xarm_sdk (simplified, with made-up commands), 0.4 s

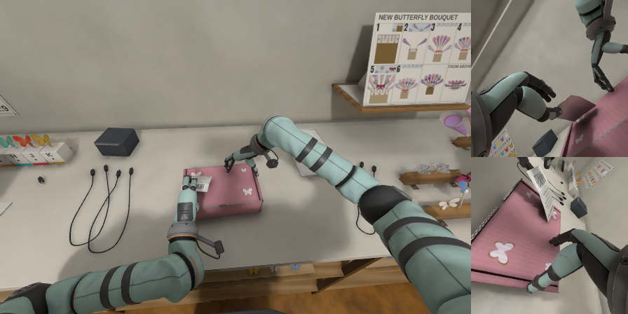R 540 -63 909, -1 -5 -100, 32 94 -5, 81, tips 13 -11 103, 18 89 104, 4 93 104. L 443 82 967, 87 3 -49, -49 -1 -87, 21, tips 12 -21 104, 18 -54 106, 3 -55 105. Base. Camera 143 -6 1369, 71 -6 -70, -7 -100 1
right.set_servo_cartesian([540.4, -62.6, 908.8, -177.1, 0.5, 161.1])
right.set_gripper_position(850)
right.move_thumb(12.7, -10.6, 103.1)
right.move_index(18.1, 88.6, 104.4)
right.move_middle(4.4, 93.4, 104.4)
left.set_servo_cartesian([442.6, 82.3, 967.2, -119.3, 0.3, -88.4])
left.set_gripper_position(220)
left.move_thumb(12.1, -21.2, 103.9)
left.move_index(17.8, -54.4, 105.5)
left.move_middle(3.3, -54.8, 105.2)
base.move(0.0, 0.0, 0.0)

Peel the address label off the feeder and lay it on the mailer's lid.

right.set_servo_cartesian([541.6, -64.4, 900.9, -175.0, 0.2, 160.7])
right.set_gripper_position(774)
right.move_thumb(12.8, -10.7, 103.7)
right.move_index(18.1, 88.8, 104.5)
right.move_middle(0.2, 84.5, 107.3)
left.set_servo_cartesian([463.1, 175.3, 989.2, -124.1, 0.0, -94.1])
left.set_gripper_position(195)
left.move_thumb(12.2, -23.2, 104.4)
left.move_index(17.7, -54.3, 105.5)
